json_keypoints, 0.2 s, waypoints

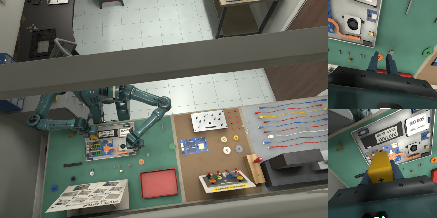R 347 80 205, 2 0 -100, -17 99 -1, 42. L 370 386 133, 0 1 -100, -28 96 1, 22. Base. Camera 650 662 1529, -39 -10 -92, -16 99 -3
{"right": {"points": [344.6, 80.0, 325.4, 352.6, 49.0, 205.7, 342.2, 110.0, 205.2]}, "left": {"points": [370.1, 385.3, 252.8, 363.8, 406.4, 133.0, 375.5, 366.1, 132.6]}, "base": [0.0, 0.0, 0.000]}

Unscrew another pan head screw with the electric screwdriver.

{"right": {"points": [342.8, 86.2, 318.4, 349.8, 60.3, 198.6, 341.2, 111.5, 198.3]}, "left": {"points": [370.1, 384.9, 252.6, 363.8, 406.0, 132.8, 375.5, 365.7, 132.4]}}
